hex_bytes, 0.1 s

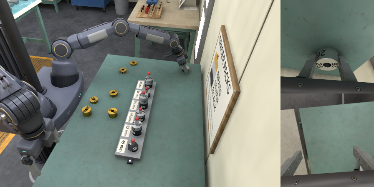R -295 603 369, 0 100 0, 19 0 98, 110. L 297 798 1120, 46 89 1, -2 0 100, 45. Base. Camera 1666, 0 67 74, 100 -1 0

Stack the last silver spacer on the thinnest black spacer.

7FC8067FF8008008000007CD7D077E800800800C4C800800800
